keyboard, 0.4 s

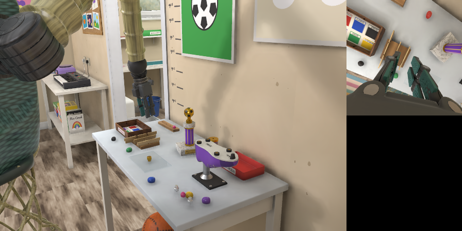R -137 415 1421, 13 99 8, 64 -2 -77, 30. Base. Camera 1344, -1 29 96, 100 3 0

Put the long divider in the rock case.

> a30 f58 w57 k4 e8 j6
